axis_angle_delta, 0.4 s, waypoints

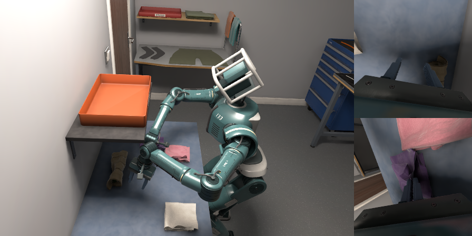R 464 -21 40, 0 -65 -76, -9 75 -65, 4. L 514 315 98, 26 1 -97, 91 -35 24, 58. Base. Camera 397 1139 1028, -5 -83 -56, -100 2 6

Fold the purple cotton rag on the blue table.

right position: -0.2 1.3 -0.5; rotation: -0.88 -0.16 0.44 0.2; gripper: 0.0
left position: 0.0 0.0 0.0
base: 0.0 0.0 0.0
